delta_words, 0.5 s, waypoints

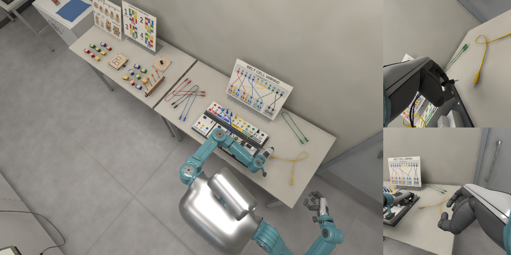R 459 1325 125, -51 71 49, 69 -1 72, 9, tips 18 30 106, 18 64 108, 7 43 74. L 316 1482 435, 11 91 40, -74 34 -58, 1, tips 18 -35 106, 18 -57 109, 6 -45 63. Base. Camera 2387, -12 91 39, 99 13 0

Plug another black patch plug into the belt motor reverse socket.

R right 0t500500500i500500500m500500500 L left 86 up 14 tipaway 18 cw 17 tipleft 22 close 1t501490496i502510494m500500500 B500500500
